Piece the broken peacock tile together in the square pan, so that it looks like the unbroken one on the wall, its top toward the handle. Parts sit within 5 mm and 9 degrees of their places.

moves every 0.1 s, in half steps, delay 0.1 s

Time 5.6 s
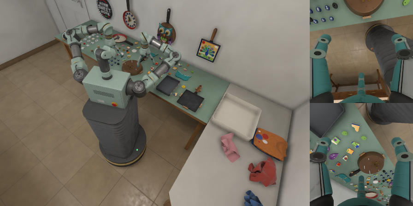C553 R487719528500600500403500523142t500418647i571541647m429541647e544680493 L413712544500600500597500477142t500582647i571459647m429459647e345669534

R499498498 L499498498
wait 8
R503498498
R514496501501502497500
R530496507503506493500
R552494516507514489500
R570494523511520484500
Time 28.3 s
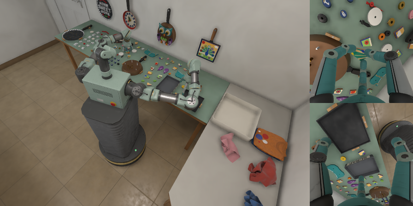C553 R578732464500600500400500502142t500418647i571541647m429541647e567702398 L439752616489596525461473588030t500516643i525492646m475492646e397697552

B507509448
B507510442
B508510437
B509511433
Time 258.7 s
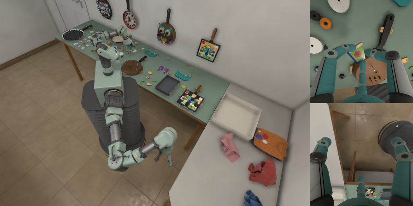C553 R524732329500600500452500588142t500418647i571541647m429541647e464702307 L446754620527596503596473508033t500518643i526492646m474490646e373704579

L598494380498516501500e550504528
L598498380498516501500e563502534
L599498382500516500500e578502537
L598500380498516501500
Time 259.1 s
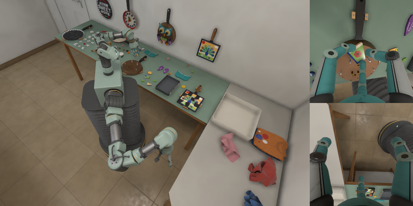C553 R524732329500600500452500588142t500418647i571541647m429541647e464702307 L464752599526597500597474499033t500518643i526492646m474490646e381704584

L598496380500516500500
L598498380497516499500
L598498380499516498500
L599498382499516498500
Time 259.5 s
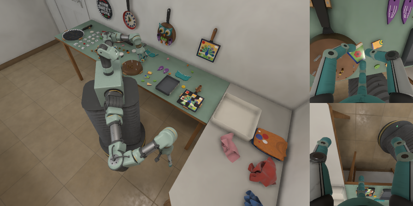C553 R524732329500600500452500588142t500418647i571541647m429541647e464702307 L482752577525597498596475489033t500518643i526492646m474490646e399702591

L598496380500516500500
L598496380498516501500
L598496380497516499500e663486488
L599498382499516498500
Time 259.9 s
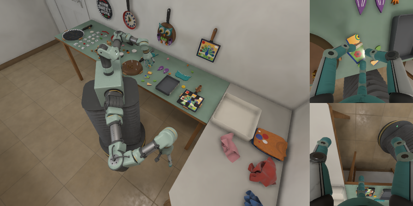C553 R524732329500600500452500588142t500418647i571541647m429541647e464703307 L503752552524597495595476479033t500518643i526492646m474490646e434700594

L597498383499516498500
L596498381499516498500
L596496381499516498500
L598496380499516498500
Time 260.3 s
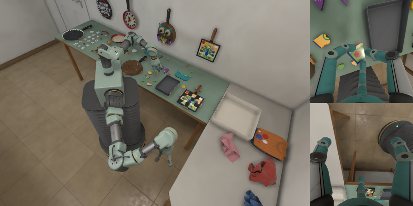C553 R524732329500600500452500588142t500418647i571541647m429541647e464703307 L519752534523597492592475470033t500518643i526492646m474490646e456698588

L599496382499516498500
L597498383499516498500
L597498383499516498500
L596498381499516498500
